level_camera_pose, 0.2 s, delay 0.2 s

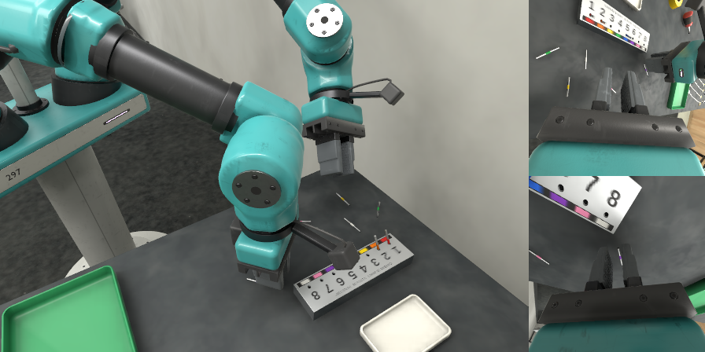R -14 429 307, 1 100 0, -34 0 -94, 17. L 93 363 449, 1 66 -75, -75 -49 -44, 17. Camera 467, -4 64 77, 100 6 0
R496607327501600500466500406017 L523591362501566425425451456017

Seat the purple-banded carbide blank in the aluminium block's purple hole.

R497612327501600500466500406017
